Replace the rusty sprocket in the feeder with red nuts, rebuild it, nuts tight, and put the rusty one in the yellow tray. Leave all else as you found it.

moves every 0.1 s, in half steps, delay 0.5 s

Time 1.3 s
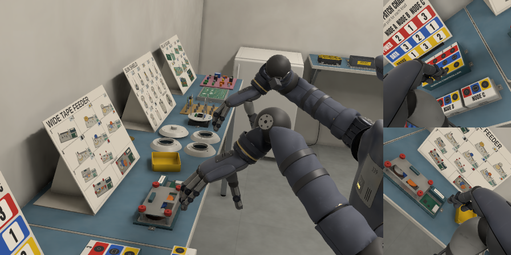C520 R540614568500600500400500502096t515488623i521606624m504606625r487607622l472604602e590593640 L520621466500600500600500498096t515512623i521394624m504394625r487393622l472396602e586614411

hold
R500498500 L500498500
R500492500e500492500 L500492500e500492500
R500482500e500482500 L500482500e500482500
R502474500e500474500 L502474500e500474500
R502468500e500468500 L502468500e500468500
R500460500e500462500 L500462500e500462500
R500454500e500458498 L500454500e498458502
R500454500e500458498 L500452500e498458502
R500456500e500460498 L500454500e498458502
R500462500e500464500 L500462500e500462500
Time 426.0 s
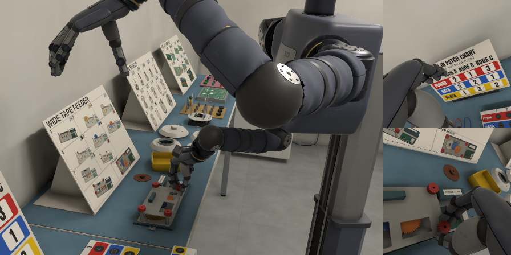C520 R501660557500600500438500578014t515533624i524562625m507562625r490543556l478542551e577627590 L458547450500600500599500511096t515512623i521394624m504394625r487393622l472396602e531541404

R501500502500458500500t500498500i500503500m500503500
R499502502500436500500t500497500i500504500m500504500
R499500502500418500500e487472616
R501500502500404500500t500499499i500501500
R501500502498396501500
R502500499498394499500t500499500i499500500r500498502l500499502e439422636
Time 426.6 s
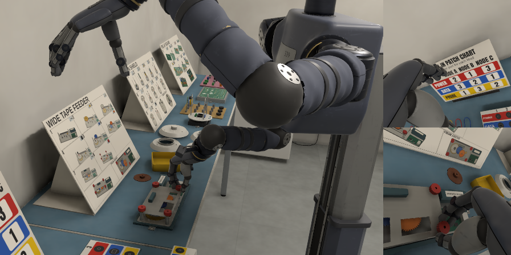C520 R501660557500600500425500566018t515530624i524563625m506563625r490543556l478542551e577626597 L458547450500600500599500511096t515512623i521394624m504394625r487393622l472396602e531541404

R500500500499392498500i500501500m500501500r500498503l501498502
R500500500499392498500t500498501r500498506l500499502
R500500500498396499500r500499505l501498503
R501500502498404499500
R499498502498414499500r500500502l501498503
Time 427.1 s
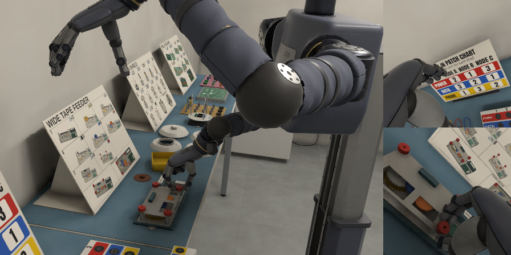C520 R501661557500600500402500482022t515528624i524566625m506566625r490543556l478542551e567613631 L458547451500600500599500511096t515512623i521394624m504394625r487393622l472396602e531541404

R502498501498418499500l500500502
R506500498498420499500r500500501
R512500497499420498500i501495499
R516500498501414496500i502494499l500500501
R510500499499406498500
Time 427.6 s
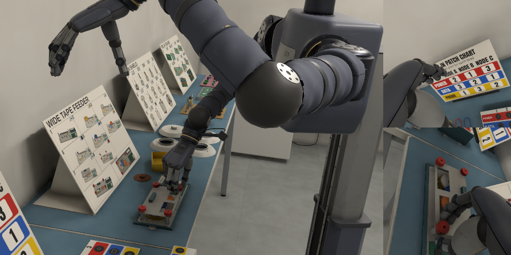C520 R500661558500600501456501410027t515526624i523570626m507567625r490540562l479539555e543590648 L457547451500600500599500511096t515512623i521394624m504394625r487393622l472396602e531541404

R501500498499400498500i501499500
R496500499499396498500i500501501r500500501l500500501
R495500497501392498500r500500502l501500502e428510431
R499498496502392499500i500502500
R501498498502392499500
